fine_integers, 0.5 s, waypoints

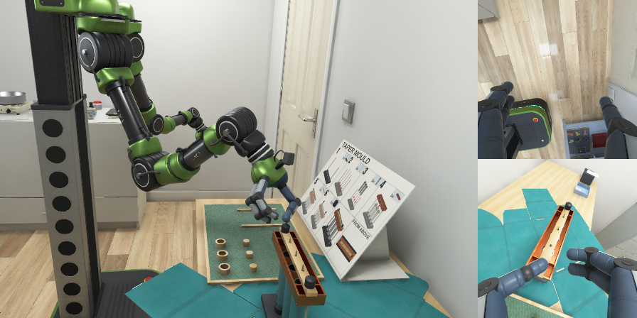R 494 -725 1044, 6 -74 -67, -89 -34 30, 25, tips 0 -21 130, 12 21 130, -12 21 131. L 441 593 750, 1 1 -100, 96 -28 1, 126, tips 0 75 145, 12 -74 147, -12 -74 147. Base. Camera 278 -1360 1407, 18 93 -33, 98 -17 5
49375,-72500,104386,20435,-12295,6196,2501,0,-2130,12953,1152,2057,13036,-1151,2105,13068,44120,59326,74974,25139,18820,172,12610,0,7518,14543,1151,-7408,14653,-1152,-7408,14653,0,0,0

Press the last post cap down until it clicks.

49264,-72564,103594,20437,-12299,6186,2545,0,-2089,12939,1151,2122,13057,-1151,2062,13082,44120,59348,74965,25144,18824,169,12610,0,7519,14542,1152,-7410,14652,-1151,-7410,14652,-3,4,-2
